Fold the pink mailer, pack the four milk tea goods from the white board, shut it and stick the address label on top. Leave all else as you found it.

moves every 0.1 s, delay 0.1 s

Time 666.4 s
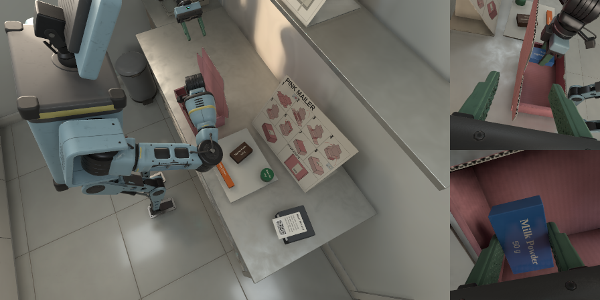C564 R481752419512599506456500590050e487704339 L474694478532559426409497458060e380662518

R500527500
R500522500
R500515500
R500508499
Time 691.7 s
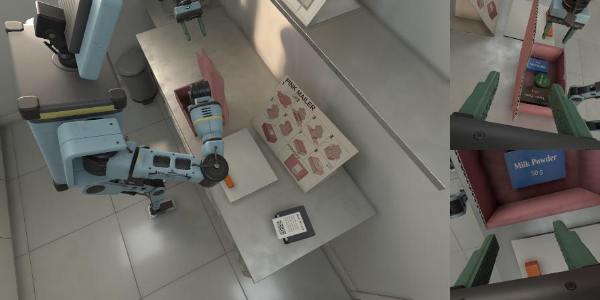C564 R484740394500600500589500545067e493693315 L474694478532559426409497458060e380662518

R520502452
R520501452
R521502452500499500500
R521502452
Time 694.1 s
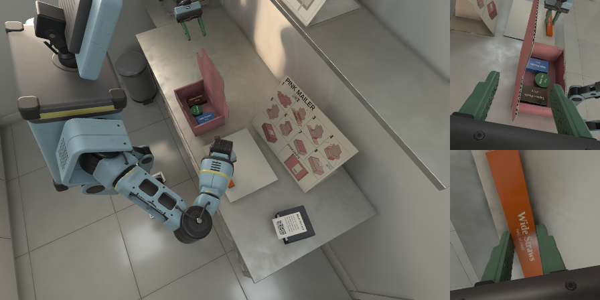C564 R502763351500600500587500549027e480691278 L474694478532559426409497458060e380662518

R500496500
R500478501
R499461504e505483498
R494460516
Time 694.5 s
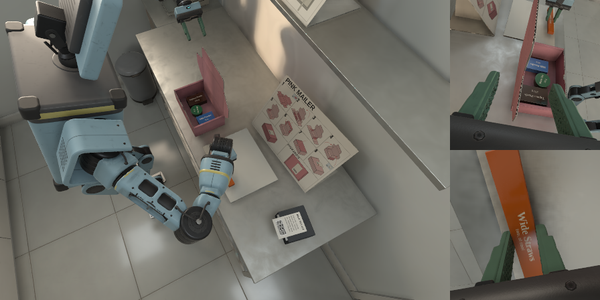C564 R502754352500600500587499549027e481687278 L475694477532559426409497458060e380662518

R487471529
R483482539500501501500
R482488544500502500500
R481492546500502500500
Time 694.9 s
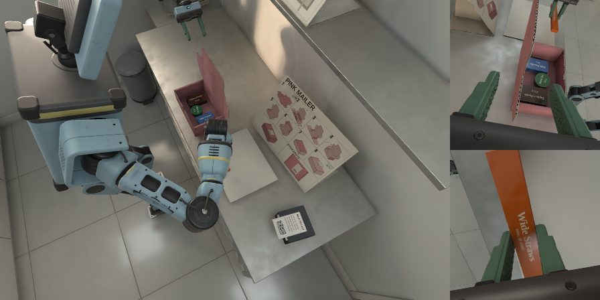C564 R495744367500600500588500547027e488689290 L475694478532559426409497458060e380662518

R481492546500502500500
R481492546500502500500
R481492546
R481494546500501500500
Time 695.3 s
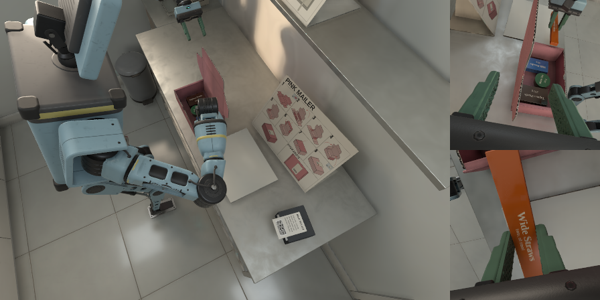C564 R487741387500600500589500545027e492694310 L474694478532559426409497458060e380662518

R481496546
R481498547500501500500
R482500547
R483501547
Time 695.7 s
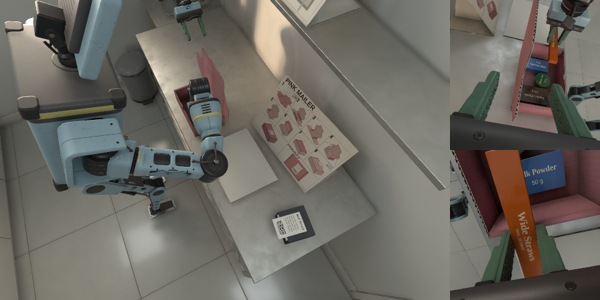C564 R479740408500600499590500544027e492696332 L474694478532559426409497458060e380662518

R483501547
R482501547501500500500
R483501544
R490501527
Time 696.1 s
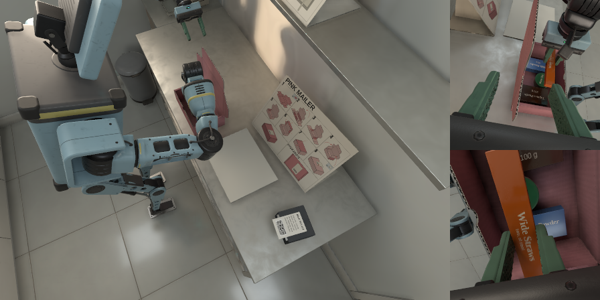C564 R471740428500600500590500544027e487695353 L474694478532559426409497458060e380662518

hold
hold
hold
hold
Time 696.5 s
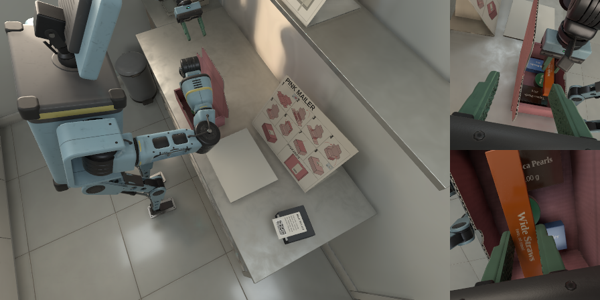C564 R470741430500600500590500544027e486695355 L475694477532559426409497458060e380662518

hold
R500515500
R500529499
R500532499
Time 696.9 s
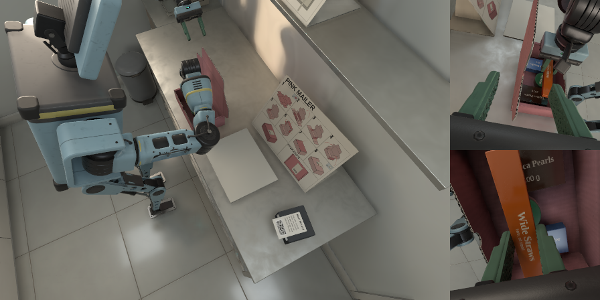C564 R470747430500600500590500544027e485698354 L474694478532559426409497458060e380662518

R500527500
R500522500
R499516500
R500508500
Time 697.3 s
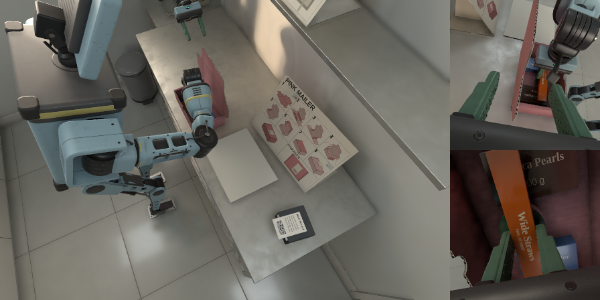C564 R470757430500600500590500544027e483702353 L474694478532559426409497458060e380662518

hold
hold
R500500500500500500510
R500500500500500500509
hold
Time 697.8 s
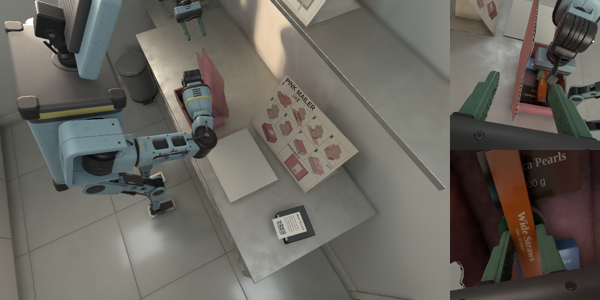C564 R470757430500600500590500544034e483702353 L474694478532559426409497458060e380662518

hold
R500496500 L500501499
R500477500 L501504496
R502457498501500501500 L503507492
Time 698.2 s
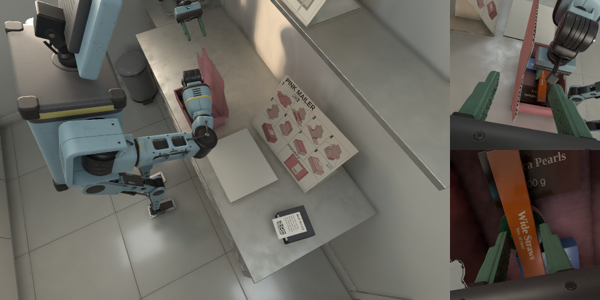C564 R470753430500600500590500544036e484700353 L475695477532559426409497458060e380662518

R506458487506500503500 L504508490
R511470474511500505500 L504508490
R515482465514500507500 L503508490
R516489462516500509500 L503508490500499499500
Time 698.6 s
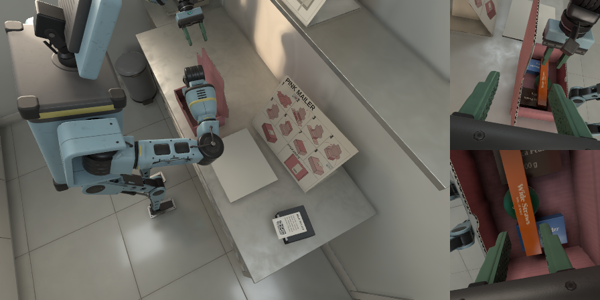C564 R475739420493599515590499544036e491698337 L476698472532559426409497458060e382663518

R516492460517500509500 L503509491
R516492460517501508500 L503508491
R516491461517501509500 L504508491
R517491462517500509500 L504508491501500500500
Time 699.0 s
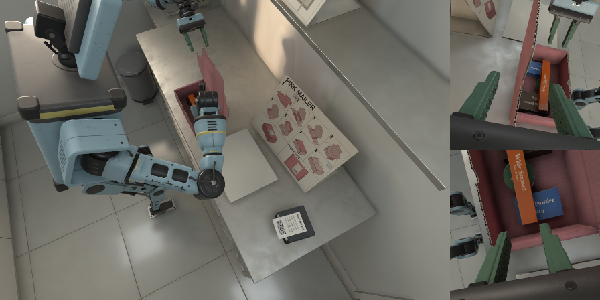C564 R481735403481590540590500543036e488700305 L478702468533558426409498458060e383665517

R520489464517500508500 L503508491
R523487467518500508500 L503508491
R527485473518500509500 L503509491500499499500
R531484478517500509500 L504509490
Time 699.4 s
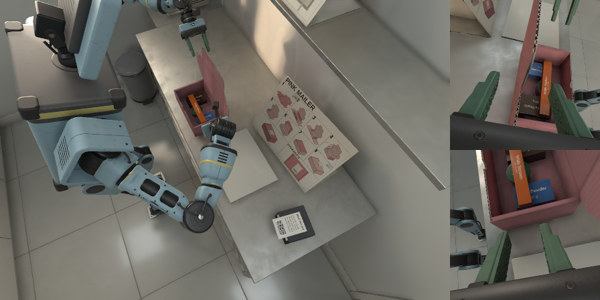C564 R491730389470573562590500544036e480697282 L479706464534559427410499457060e385666517

R534485488517501508500 L504508490
R536488499518501508500 L504508491
R536492510518500508500 L503509491
R535495519517500508500 L503509491
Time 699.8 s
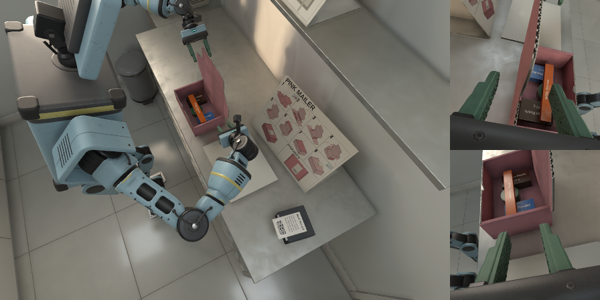C564 R507724387462550578590500543036e479700284 L481709460534559427410499457060e387668516

R536496523517500508500 L503508491
R534496521516500508500 L503507492
R521498513510500505500 L502505495
hold
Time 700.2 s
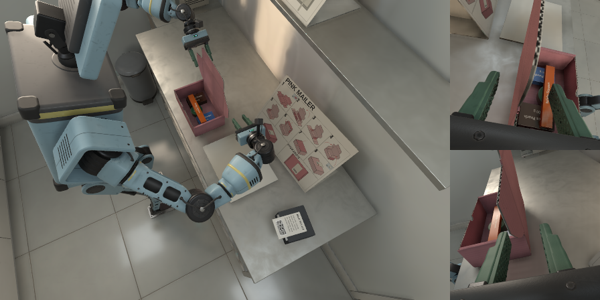C564 R520722395457527586590501544036e482707299 L482713457534559427410499457060e389669515

hold
hold
hold
hold
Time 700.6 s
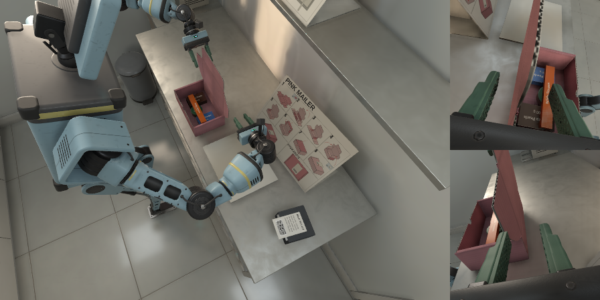C564 R520722395458527586590500544036e482707299 L482713457534559427410499457060e389669515

R501501500
hold
hold
hold
R504500513500500500512 L502504495500499500460
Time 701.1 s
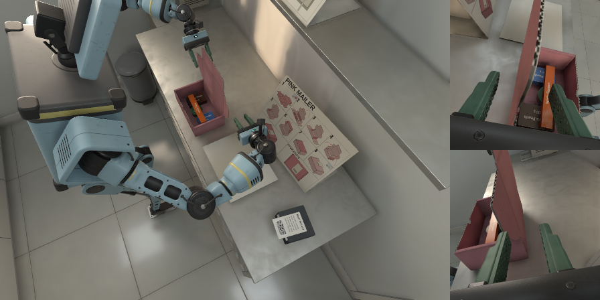C564 R520723395458528586590500544036e482707300 L482713457534559427410499457060e389669515

R506500527 L504508491500499500460e505499498
R499500533 L503507494500500500460
R491500529 L502502499500500500460
R491500517 L500500499500500500469
